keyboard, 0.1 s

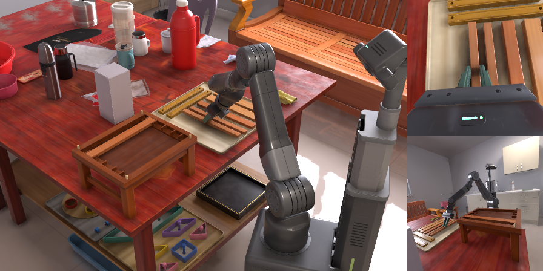R 6 1167 1803, -44 81 38, 65 0 76, 21. Base. Camera 1201, -1 57 82, 100 1 0

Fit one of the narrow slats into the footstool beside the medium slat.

> a6 r19 s4 q2 x11
